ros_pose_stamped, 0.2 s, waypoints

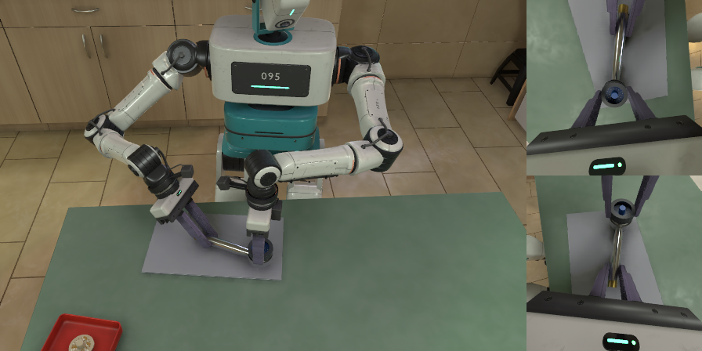R 457 -132 24, 17 54 -82, 95 -30 0, 23. L 500 2 55, 0 -1 -100, -100 6 0, 59. Base. Camera 1171 42 926, -73 -4 -69, -7 100 1
right_pose: {position: {x: 0.4571, y: -0.1324, z: 0.0242}, orientation: {x: -0.770, y: -0.563, z: -0.239, w: 0.178}}
right_gripper: {position: 0.0233}
left_pose: {position: {x: 0.5002, y: 0.0017, z: 0.0553}, orientation: {x: 0.686, y: -0.727, z: 0.002, w: 0.003}}
left_gripper: {position: 0.0586}
base: {forward: 0.0000, left: 0.0000, turn_left: 0.000}

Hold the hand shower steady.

right_pose: {position: {x: 0.4571, y: -0.1323, z: 0.0242}, orientation: {x: -0.771, y: -0.563, z: -0.239, w: 0.178}}
right_gripper: {position: 0.0000}
left_pose: {position: {x: 0.5001, y: 0.0017, z: 0.0523}, orientation: {x: 0.686, y: -0.727, z: 0.002, w: 0.003}}
left_gripper: {position: 0.0487}
base: {forward: 0.0001, left: 0.0000, turn_left: 0.000}
